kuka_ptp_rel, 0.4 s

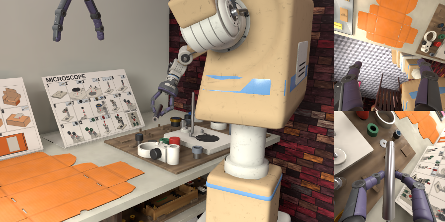R joints 90 44 -128 61 -25 49 97, 482 -320 103, 8 63 -77, 83 38 40, 18, tips 0 -17 146, 0 18 146. L joints 159 24 -135 98 -78 57 -126, 350 289 439, 0 0 -100, 0 -100 0, 126, tips 0 75 146, 0 -74 147. Torso joints 532. Base. Camera -214 899 452, 46 -86 -24, -88 -48 1

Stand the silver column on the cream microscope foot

R: PTP_REL {A1 2.89, A2 -0.06, A3 -2.42, A4 0.60, A5 -2.55, A6 4.41, A7 -28.78}
R: GRIP(3.0)
L: PTP_REL {A1 0.05, A2 -0.02, A3 -0.03, A4 -0.04, A5 -0.04, A6 0.05, A7 -0.08}
